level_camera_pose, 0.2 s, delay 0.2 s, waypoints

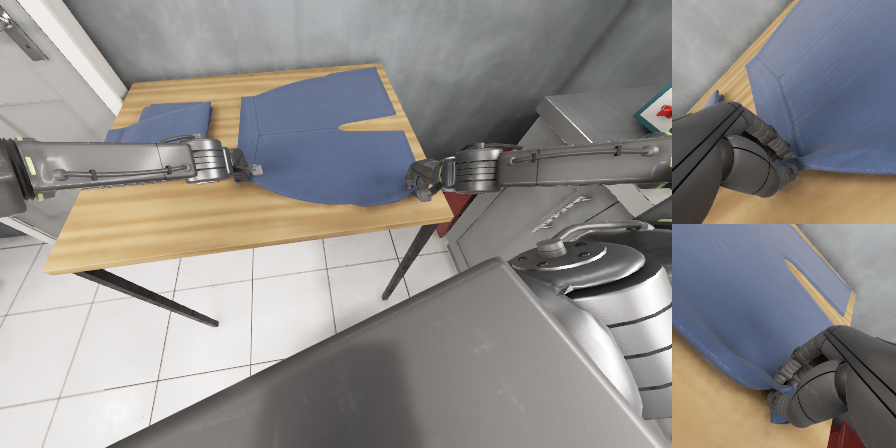R 187 471 380, -2 100 5, -30 -6 95, 3, tips 14 34 103, 17 49 104, 3 51 104, -10 47 103, -24 48 92. L -228 469 419, -1 100 9, 16 9 -98, 0, tips 13 -39 103, 18 -50 107, 4 -47 106, -11 -41 103, -24 -42 92. Base. Camera 484, 0 85 52, 100 0 0
R547618345498600505470494595003t500500500i500500500m500500500r500500500l500500500 L443617355499600509516509402000t500500500i500500500m500500500r500500500l500500500 B500500500

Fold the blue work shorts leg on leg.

R547615346498600505470494595000t500509497i500494498m500497499 L443615355499600508516508402000t502490496i499513495m500506497r500500499
